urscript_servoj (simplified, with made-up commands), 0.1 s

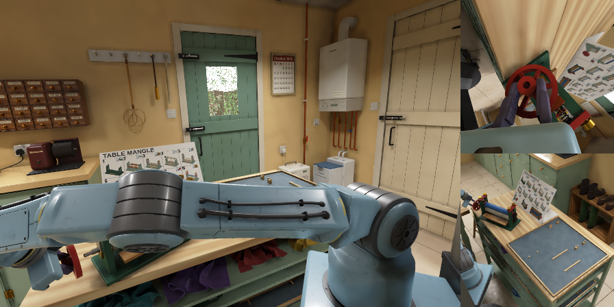R joints -44 74 -49 46 -20 85 115, 720 219 952, 23 -62 -75, 82 -29 49, 27. Torso joints 552. Base. Camera 144 460 1291, 41 -89 -21, -91 -41 -6
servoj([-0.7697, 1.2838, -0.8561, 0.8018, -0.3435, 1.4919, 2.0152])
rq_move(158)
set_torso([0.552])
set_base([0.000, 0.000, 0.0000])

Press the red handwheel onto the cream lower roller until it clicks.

servoj([-0.7269, 1.3153, -0.8504, 0.7490, -0.3346, 1.4847, 2.0159])
rq_move(254)
set_base([0.000, 0.000, 0.0003])
